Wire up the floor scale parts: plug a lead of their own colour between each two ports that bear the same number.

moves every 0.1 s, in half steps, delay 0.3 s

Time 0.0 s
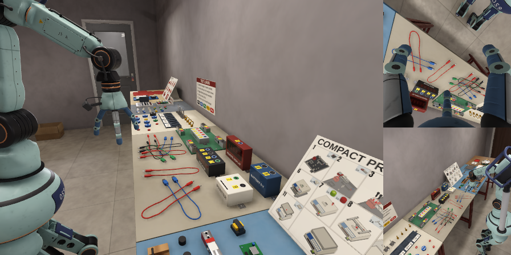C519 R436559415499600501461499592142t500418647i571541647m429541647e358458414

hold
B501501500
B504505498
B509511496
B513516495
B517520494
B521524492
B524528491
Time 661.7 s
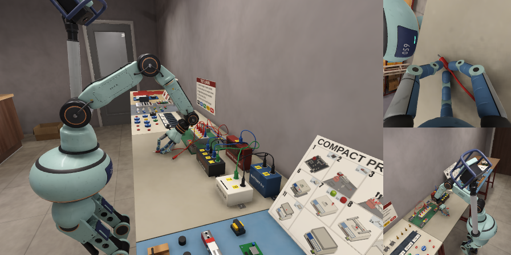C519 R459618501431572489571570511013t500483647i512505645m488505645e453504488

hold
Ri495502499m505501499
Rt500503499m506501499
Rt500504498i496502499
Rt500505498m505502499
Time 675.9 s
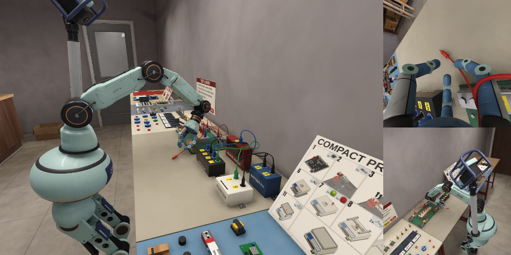C519 R488607493453572448548570553032t500476646i521513646m479512646e454511495

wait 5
Ri499499500
Ri499499501
hold
R498496500500502500500
R497486508500514500500
R497476516500526498500
R494472522502532498500i499499499
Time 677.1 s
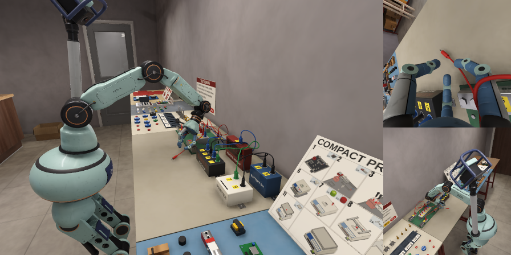C519 R488607493453572448548570553032t500476646i521512647m479512646e455511495

R494470524502532498500
R494470524500532498500
R494472524500532500500
R492474522500532500500i501501500
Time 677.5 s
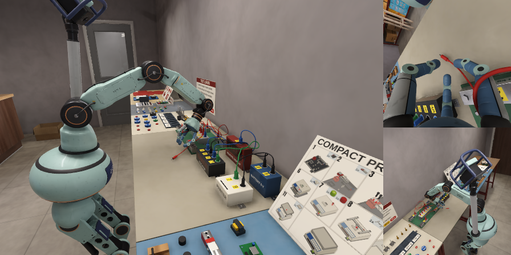C519 R487602497444572458557570543031t500476646i520511647m479512646e455511493

R495474520500530500500
R497484514500520500500
hold
hold
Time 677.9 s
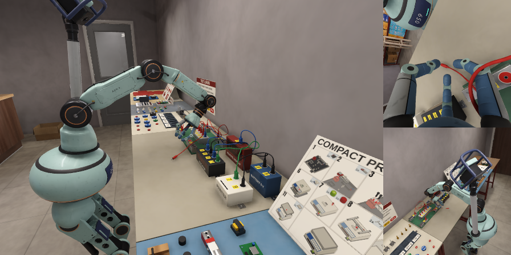C519 R485596502436572472566569528031t500476646i520511647m479512646e455509490

hold
Ri515509500
Ri524514504
Ri524514503
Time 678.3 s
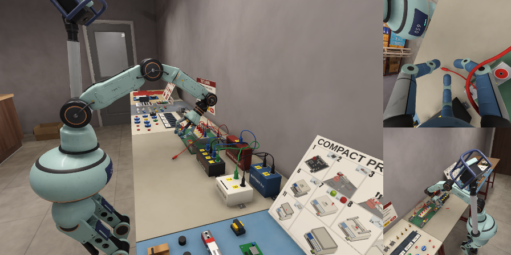C519 R485595504435572476568569524032t500476646i521512647m479512646e455509490

Ri524514500
Ri524514496
Ri524514494
Ri524514491
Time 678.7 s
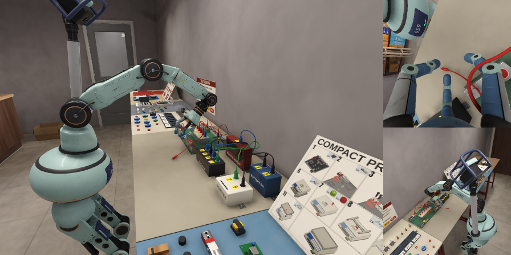C519 R485595504435572476568569524052t500476646i547527650m479512646e455509490

Ri523513489
Ri518510490
Ri513508492
Ri509505494
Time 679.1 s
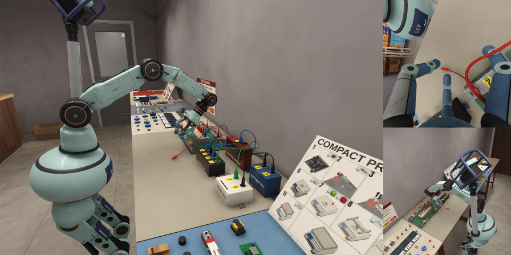C519 R485595504435572476568569524074t500476646i576544641m479512646e455509490

Ri508504495
Ri506503495
Ri504502497
hold
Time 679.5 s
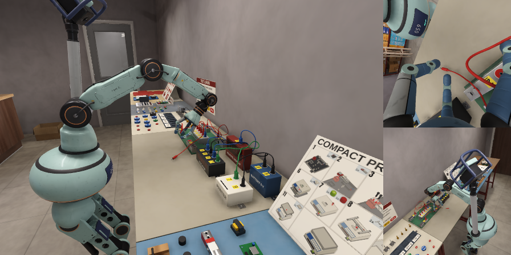C519 R485595504435572476568569524086t500476646i591552632m479512646e455509490

hold
hold
hold
hold
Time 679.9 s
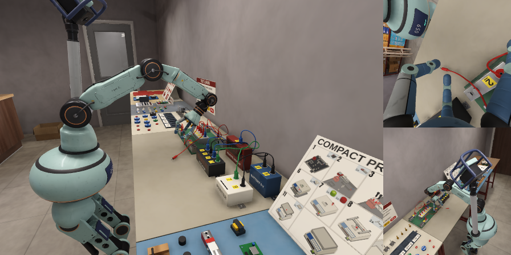C519 R485595504435572476568569524089t500476646i595555629m479512646e455509490

hold
hold
hold
hold
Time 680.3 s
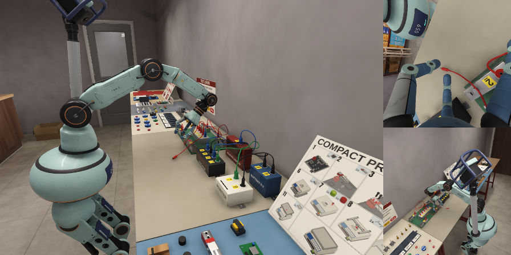C519 R485595504435572476568569524089t500476646i595555629m479512646e455509490

hold
hold
R517494481492500495500
R533490462482500493500
R539488455479502490500
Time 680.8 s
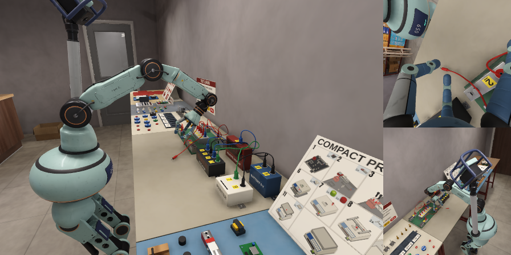C519 R485595504435572476568569524089t500476646i595555629m479512646e455509490

R539492459481500491500
R530510470488500495500
R517526483
R508530495
